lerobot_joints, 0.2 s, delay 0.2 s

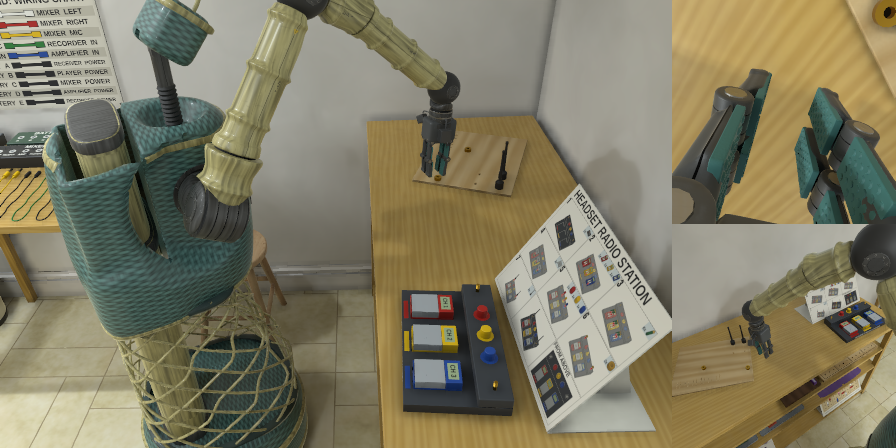R joints 150 -8 1 103 6 -54 99, 713 -158 105, -10 -4 -99, 98 -15 -10, 30. Torso joints 513. Base. Camera -113 -1327 901, 33 75 -57, 90 -43 -5
{"j1.pos": 150.4, "j2.pos": -8.5, "j3.pos": 0.8, "j4.pos": 102.5, "j5.pos": 6.4, "j6.pos": -53.8, "j7.pos": 99.2, "grip.pos": 27, "t1.pos": 512.9, "forward.pos": 0.0, "left.pos": 0.0, "turn_left.pos": 0.0}

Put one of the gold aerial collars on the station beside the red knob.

{"j1.pos": 142.5, "j2.pos": -5.9, "j3.pos": 11.9, "j4.pos": 91.5, "j5.pos": -5.3, "j6.pos": -59.5, "j7.pos": 104.2, "grip.pos": 27, "t1.pos": 512.7, "forward.pos": 0.0, "left.pos": 0.0, "turn_left.pos": 0.0}
